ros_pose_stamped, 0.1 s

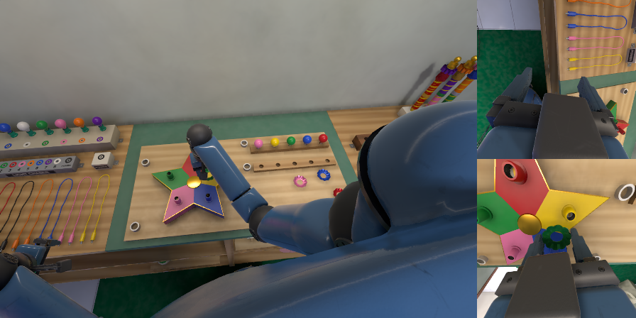R 521 -137 889, 0 -1 -100, -23 -97 1, 55. L 438 388 959, 37 18 -91, 78 -59 20, 94. Base. Camera 93 -34 1617, 49 -27 -83, -48 -88 0
right_pose: {position: {x: 0.5209, y: -0.1371, z: 0.8894}, orientation: {x: 0.993, y: -0.114, z: -0.001, w: 0.005}}
right_gripper: {position: 0.0548}
left_pose: {position: {x: 0.4380, y: 0.3880, z: 0.9587}, orientation: {x: 0.868, y: 0.451, z: 0.209, w: 0.006}}
left_gripper: {position: 0.0940}
base: {forward: 0.0000, left: 0.0000, turn_left: 0.000}

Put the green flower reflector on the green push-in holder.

right_pose: {position: {x: 0.5565, y: -0.0870, z: 0.8934}, orientation: {x: 0.993, y: -0.114, z: 0.001, w: 0.001}}
right_gripper: {position: 0.0520}
left_pose: {position: {x: 0.4379, y: 0.3880, z: 0.9585}, orientation: {x: 0.868, y: 0.451, z: 0.209, w: 0.006}}
